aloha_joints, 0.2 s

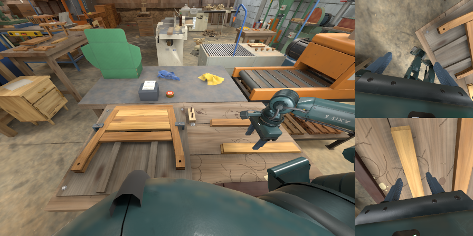R joints 102 100 -116 126 -99 80 -46, 286 -417 67, -1 1 -100, 96 -28 -1, 62. L joints 37 121 -18 136 122 -87 61, 242 359 269, 1 0 -100, 50 -87 0, 110. Torso joints 392. Base. Head -17 46. Camera 106 -23 501, 66 -20 -72, -29 -96 0
[0.643, 2.105, -0.315, 2.380, 2.137, -1.515, 1.065, 1.00, 1.773, 1.741, -2.016, 2.200, -1.735, 1.395, -0.801, 0.56, 0.392, 0.000, 0.000, 0.000, -0.295, 0.803]

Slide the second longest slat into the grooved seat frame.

[0.642, 2.105, -0.314, 2.379, 2.137, -1.516, 1.065, 1.00, 1.735, 1.826, -2.019, 2.130, -1.755, 1.354, -0.941, 0.56, 0.392, 0.000, 0.000, 0.000, -0.294, 0.803]
